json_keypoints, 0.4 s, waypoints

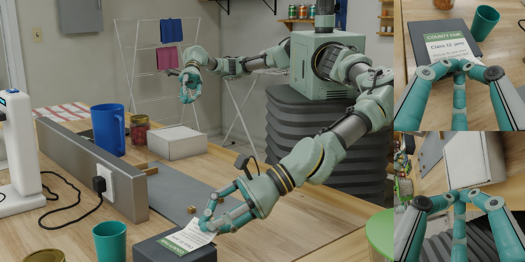R 499 -90 161, 18 80 -58, -33 -50 -80, 0, tips 0 -7 146, 7 4 147, -6 4 147. L 498 764 95, 88 13 -45, 42 -67 61, 0, tips 0 6 147, 6 -4 147, -8 -4 146. Base. Camera 555 1543 508, -5 -96 -28, -100 6 -3
{"right": {"points": [476.7, -186.1, 229.7, 502.1, -85.4, 168.7, 495.5, -95.5, 152.7], "thumb": [0.0, -7.3, 146.2], "index": [6.8, 4.0, 146.8], "middle": [-6.2, 4.2, 146.9]}, "left": {"points": [392.0, 748.1, 148.8, 502.0, 757.3, 100.7, 493.7, 770.7, 88.5], "thumb": [0.0, 5.7, 146.9], "index": [6.1, -3.8, 147.3], "middle": [-7.8, -4.4, 146.1]}, "base": [0.0, 0.0, 0.000]}

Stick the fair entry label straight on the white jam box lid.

{"right": {"points": [476.5, -186.2, 229.8, 501.9, -85.5, 168.9, 495.4, -95.5, 152.8], "thumb": [0.0, -3.4, 144.7], "index": [2.5, 1.7, 143.9], "middle": [-2.2, 1.2, 144.2]}, "left": {"points": [402.7, 755.6, 191.5, 512.7, 764.8, 143.3, 504.4, 778.2, 131.0], "thumb": [0.0, -2.2, 143.0], "index": [-4.1, 2.2, 141.2], "middle": [0.0, -0.1, 141.9]}, "base": [0.0, 0.1, 0.000]}
